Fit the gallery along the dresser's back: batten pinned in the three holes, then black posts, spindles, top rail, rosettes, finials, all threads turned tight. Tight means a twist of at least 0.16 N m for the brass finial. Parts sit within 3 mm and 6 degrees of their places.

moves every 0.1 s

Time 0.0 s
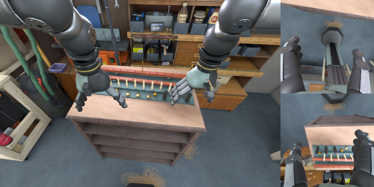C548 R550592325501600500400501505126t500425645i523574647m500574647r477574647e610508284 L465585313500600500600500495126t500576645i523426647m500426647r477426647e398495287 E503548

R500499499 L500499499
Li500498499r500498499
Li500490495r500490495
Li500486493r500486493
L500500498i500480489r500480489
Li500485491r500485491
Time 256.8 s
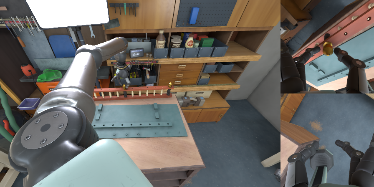C542 R622622269532590528565500424040t500470645i523602629m500528647r477603629e625533185 L468642428500600499580499441033t500526645i523399631m500475647r477398629e449554361 E548542

hold
L500498498501500500500
L500498498
hold
Lt500499500i500498498m500502500
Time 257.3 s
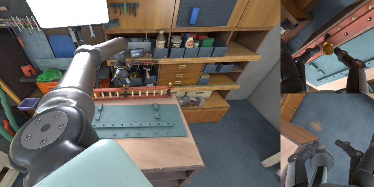C542 R622622269532590528565500424040t500470645i523602629m500528647r477603629e625533185 L468642428500600500580500441033t500526645i523399631m500475647r477398629e448554360 E548542

L500498497500501500500t500496500m500505500
hold
L500499497500501500500t500496500m500505500
L500499498500501500500t500496500m500505500
L500499498500501500500t500501500m500505500
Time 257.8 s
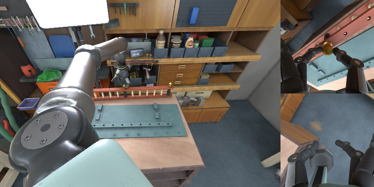C542 R622622269532590528565500424040t500470645i523602629m500528647r477603629e625533185 L468642428500600499579499439024t500522645i523400631m500481647r477398629e448554361 E548542

L500499498500505500500t500499500m500501500
L500499498500525500500t500489496i500499499m500516493r500503503
L500498498501547500500t500478491i500502502m500531484r500506505
L500498498501557500500t500472486i500505504m500540475r500506505
L500497498500558500500i500507505m500539477r500506505e506491502
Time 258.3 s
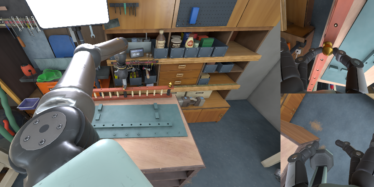C542 R622622269532590528565500424040t500470645i523602629m500528647r477603629e625533185 L468643428500600499522499402019t500521644i523404635m500483646r477403634e447553360 E548542

L500497498500558500500t500472487i500507505r500506505
L500497498501559500500t500473487i500507505m500539476r500507505
L500497498501558500500i500507504r500506504
L500496498500559500500
L500496498500559500500i500504503r500505503
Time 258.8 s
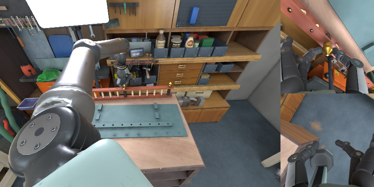C542 R622621269532590528565500424040t500470645i523602629m500528647r477603629e625533185 L469642428500600499423500437019t500520644i523414641m500483646r477411640e448549360 E548542

L500496498500558500500i500506503r500505503
L500496497500558500500i500504502r500505503
L500496497501559500500i500500499r500504502e506499500
L499496497501558500500i500501500e505501500
L499497497501559500500i500503501r500502501e506500500
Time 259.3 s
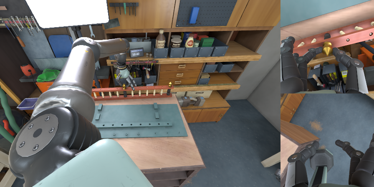C542 R622621269532590528565500424040t500470645i523602629m500528647r477603629e625533185 L469643428501600499408501539019t500520644i523418643m500483646r477417643e448548360 E548542

L499496497501558501500i500505502r500503501e504502501
L499496497501559501500
L499497497500558500500
L499497497500558500500r500503501e506501501
L499496498501557500500
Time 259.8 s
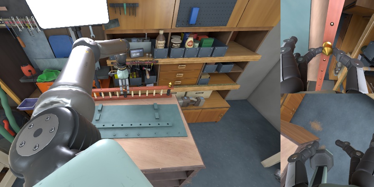C542 R622622269532590528565500424040t500470645i523602629m500528647r477603629e625533185 L469643428501600499494501600019t500520644i523422645m500483646r477421645e448548360 E548542

L499496498501556500500e505501500
L499497498501555500500e503503501
L499496498501556500500
L499497498501556500500
L499497497501556501500e503501501
